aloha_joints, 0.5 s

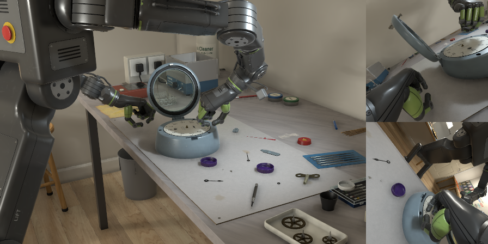R joints 78 45 -113 69 -40 75 29, 433 -237 82, 12 34 -93, -87 49 7, 0, tips 17 36 107, 18 58 108, 6 43 74, -10 40 66, -22 39 60. L joints 49 41 -97 99 -13 -25 92, 449 45 26, 16 -34 -93, -83 47 -31, 3, tips 17 -34 107, 18 -60 107, 6 -43 74, -10 -40 66, -21 -39 59. Torso joints 469. Base. Camera -638 -989 554, 74 59 -33, 61 -79 -4
[0.863, 0.708, -1.686, 1.728, -0.225, -0.445, 1.610, 0.03, 0.017, -0.034, 0.107, 0.018, -0.060, 0.107, 0.006, -0.043, 0.074, -0.010, -0.040, 0.066, -0.021, -0.039, 0.059, 1.368, 0.782, -1.976, 1.205, -0.706, 1.315, 0.501, 0.00, 0.017, 0.036, 0.107, 0.018, 0.058, 0.108, 0.006, 0.043, 0.074, -0.010, 0.040, 0.066, -0.022, 0.039, 0.060, 0.469, 0.000, 0.000, 0.000]

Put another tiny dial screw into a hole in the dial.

[0.863, 0.708, -1.686, 1.728, -0.225, -0.445, 1.610, 0.03, 0.017, -0.034, 0.107, 0.018, -0.060, 0.107, 0.006, -0.043, 0.073, -0.010, -0.040, 0.066, -0.021, -0.039, 0.059, 1.467, 0.676, -2.104, 1.218, -0.822, 1.394, 0.822, 0.00, 0.018, 0.036, 0.107, 0.018, 0.058, 0.108, 0.006, 0.043, 0.075, -0.010, 0.040, 0.066, -0.021, 0.039, 0.060, 0.469, 0.000, 0.000, 0.000]
